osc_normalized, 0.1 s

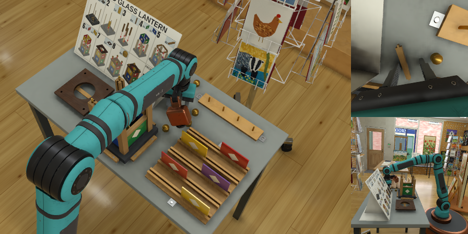R 760 77 6, -6 -3 -100, 47 -88 0, 51. Camera 78 -397 1172, 46 32 -83, 62 -78 4

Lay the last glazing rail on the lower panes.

[-0.002, 0.000, -0.003, 0.000, 0.000, 0.000, 0.80]
